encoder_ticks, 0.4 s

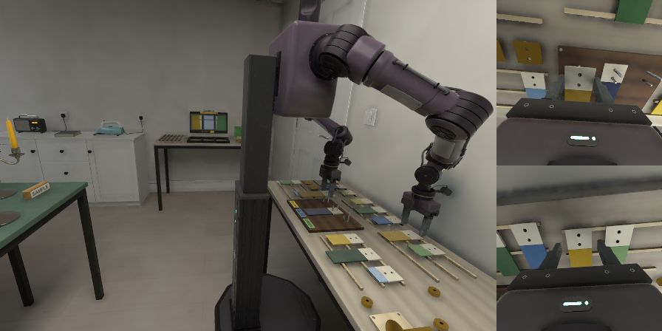R joints 57 34 -91 72 -61 -20 123, 474 -191 48, 0 0 -100, 1 -100 0, 69. L joints 49 34 -98 107 -67 -41 157, 274 92 71, 0 0 -100, 1 -100 0, 55. Torso joints 885. Base. Camera -266 -824 478, 16 95 -28, 99 -15 4
2691,2431,1017,2866,1348,1821,3447,69,2602,2437,935,3265,1286,1577,3832,55,885,0,0,2048

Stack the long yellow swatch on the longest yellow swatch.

2677,2415,1011,2837,1371,1822,3430,69,2598,2437,933,3259,1294,1576,3824,44,885,0,0,2048
